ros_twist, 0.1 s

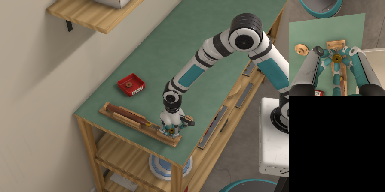R 522 -26 71, 0 0 -100, 99 17 0, 31, tips 0 -24 147, 23 -7 147, 14 19 146, -14 19 146, -23 -8 147. Base. Camera 374 995 1393, 17 -66 -73, -98 -20 -5

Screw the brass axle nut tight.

twist: {linear: {x: 0.000, y: 0.000, z: 0.000}, angular: {x: 0.00, y: 0.00, z: 1.98}}
gripper: {position: 0.032}
thumb: {thumb_x: 0.000, thumb_y: 0.000, thumb_z: 0.000}
index: {index_x: 0.000, index_y: 0.000, index_z: 0.000}
middle: {middle_x: 0.000, middle_y: 0.000, middle_z: 0.000}
ring: {ring_x: 0.000, ring_y: 0.000, ring_z: 0.000}
little: {little_x: 0.000, little_y: 0.000, little_z: 0.000}
cmd_vel: {linear: {x: 0.000, y: 0.000}, angular: {z: 0.00}}
